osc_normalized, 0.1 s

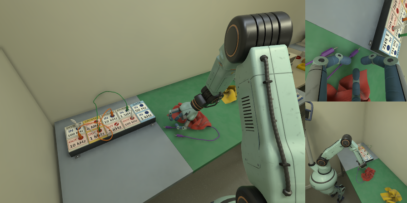R 353 -303 51, 50 30 -81, 79 -54 29, 26, tips 0 -22 133, 18 10 133, -19 11 132. Base. Camera 136 206 671, 43 -62 -66, -81 -58 1

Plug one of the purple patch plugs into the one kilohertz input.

[0.021, 0.007, -0.032, 0.000, 0.000, 0.000, 0.62, 0.000, 0.000, 0.000, 0.000, 0.000, 0.000, 0.000, 0.000, 0.000, 0.000, 0.000, 0.000]
